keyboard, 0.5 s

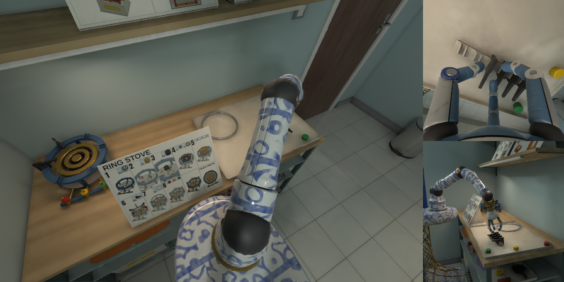R 323 718 656, -10 98 18, 90 1 44, 37, tips 0 -27 147, 23 13 146, -23 13 147. Base. Camera 1600, 0 79 61, 100 0 0

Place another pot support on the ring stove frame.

> f22 s1 q1 x1
